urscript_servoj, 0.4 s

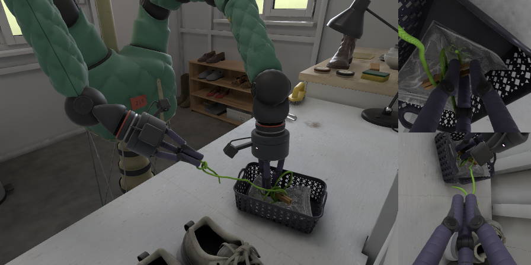R joints 25 3 85 58 84 37 -64, 566 -172 139, 62 59 -52, 33 41 85, 4. L joints -13 76 12 51 151 -42 -71, 679 -34 37, 13 -3 -99, -96 25 -13, 14. Torso joints 284. Camera 877 -496 440, -60 65 -47, 74 67 -2
servoj([0.4447, 0.0526, 1.4809, 1.0145, 1.4738, 0.6520, -1.1157]) # right
rq_move(245) # right
servoj([-0.2267, 1.3180, 0.2025, 0.8902, 2.6292, -0.7335, -1.2379]) # left
rq_move(219) # left
set_torso([0.284])

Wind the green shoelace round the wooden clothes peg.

servoj([0.4304, 0.0596, 1.4733, 1.0264, 1.5290, 0.6392, -1.1515]) # right
rq_move(254) # right
servoj([-0.2211, 1.3603, 0.1762, 0.8483, 2.6565, -0.7734, -1.2763]) # left
rq_move(255) # left
